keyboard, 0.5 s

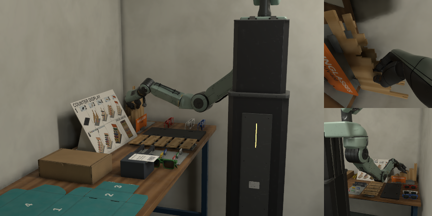R -167 534 2505, 17 67 72, -96 -5 27, 0, tips 19 47 148, 30 66 150, 8 67 149, -13 50 70. Base. Camera 656, 0 21 98, 100 1 0

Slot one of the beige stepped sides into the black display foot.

> d7 r66 s7 q10 x1 ring -1 3 -2
